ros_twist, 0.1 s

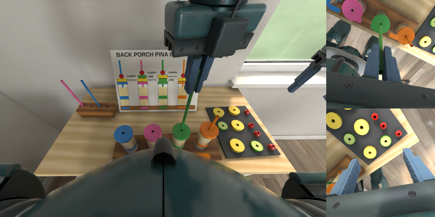R 337 -412 270, -1 0 -100, -43 -90 0, 72. L 282 -59 333, 0 0 -100, 26 -96 0, 7. Base. Head 0 50. Camera 106 0 471, 64 0 -77, 0 -100 0

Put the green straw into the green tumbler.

right_twist: {linear: {x: 0.000, y: 0.000, z: 0.000}, angular: {x: 0.00, y: 0.00, z: 0.00}}
right_gripper: {position: 0.072}
left_twist: {linear: {x: -0.002, y: -0.002, z: -0.039}, angular: {x: 0.00, y: 0.00, z: 0.00}}
left_gripper: {position: 0.000}
cmd_vel: {linear: {x: 0.000, y: 0.000}, angular: {z: 0.00}}
head: {pan: 0.00, tilt: 0.00}
